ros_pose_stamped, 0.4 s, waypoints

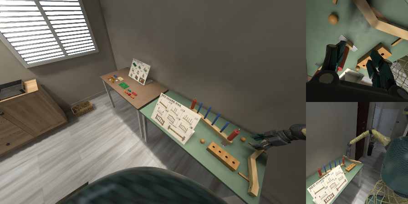R 698 -540 181, 8 34 -94, -99 17 -2, 65. Base. Camera 128 28 883, 69 26 -68, 35 -94 0
pose: {position: {x: 0.6977, y: -0.5401, z: 0.1806}, orientation: {x: -0.636, y: 0.751, z: 0.105, w: 0.143}}
gripper: {position: 0.0655}
base: {forward: 0.0000, left: 0.0000, turn_left: 0.000}

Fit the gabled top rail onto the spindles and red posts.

pose: {position: {x: 0.6964, y: -0.5593, z: 0.1655}, orientation: {x: -0.425, y: 0.896, z: 0.128, w: 0.026}}
